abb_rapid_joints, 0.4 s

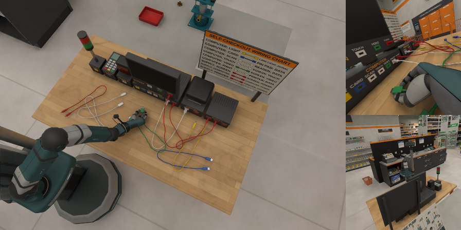R joints -64 47 110 -46 73, 323 610 860, -21 87 -45, 97 24 0, 9, tips 16 29 124, 16 62 125, 7 45 63. Torso joints 570. Base. Camera 695 260 2088, -15 31 -94, 91 42 0
MoveAbsJ [-63.5,47.3,110.3,-46.4,72.9], vmax, fine, tool0;
g_MoveTo 9.3;
Set_thumb [16.4,29.0,123.8];
Set_index [15.8,62.0,125.0];
Set_middle [6.7,44.6,63.0];
Set_torso [569.6];
Set_base [0.0,0.0,0.0];

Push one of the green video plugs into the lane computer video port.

MoveAbsJ [-63.5,47.4,110.2,-46.3,72.9], vmax, fine, tool0;
g_MoveTo 0.0;
Set_thumb [18.4,56.5,113.8];
Set_index [20.5,35.8,113.9];
Set_middle [6.8,43.7,67.1];
Set_base [-0.2,0.0,0.0];
